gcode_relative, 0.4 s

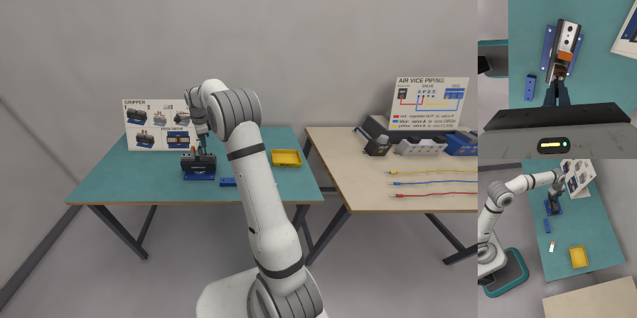R 680 96 184, 1 -1 -100, 100 5 1, 4. Base. Head -17 41. Camera 4 126 669, 72 -21 -66, -29 -96 0

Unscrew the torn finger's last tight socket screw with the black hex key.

G91 G1 X-0.9 Y-1.2 Z0.1 A0.2 B0.1 C47.2 S0.3
